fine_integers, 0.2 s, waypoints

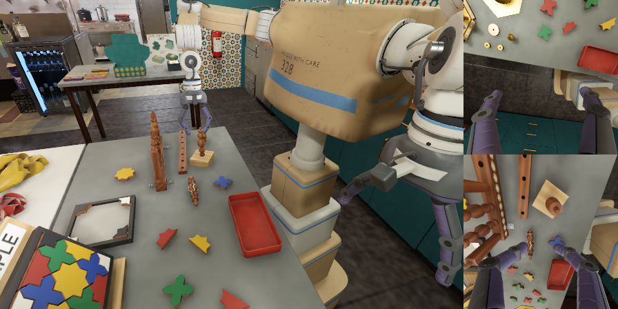R 354 -221 185, 5 16 -99, -98 21 -2, 41, tips 0 -29 146, 0 29 147. L 307 432 321, 0 0 -100, 0 -100 0, 126, tips 0 75 146, 0 -74 147. Base. Camera 608 523 599, -39 -73 -56, -88 47 0
35426,-22089,18478,-18803,23338,1403,4124,0,-2932,14600,0,2852,14693,30694,43166,32141,31403,7,-40,12610,0,7455,14602,0,-7408,14653,0,0,0

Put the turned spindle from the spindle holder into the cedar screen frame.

32066,-27096,20078,-19676,24439,46,4123,0,-2937,14606,0,2805,14697,30705,43097,32168,31411,7,-14,12610,0,7455,14602,0,-7409,14653,0,2,0
